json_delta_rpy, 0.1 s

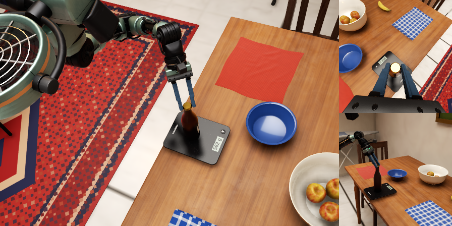R 393 57 982, 35 -44 -83, -77 -63 0, 31. Camera 735 -452 1957, -34 40 -85, 89 44 -14

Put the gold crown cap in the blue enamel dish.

{"arm": {"position": {"x": -0.1, "y": 0.0, "z": 6.6}, "grip": 0.34}}
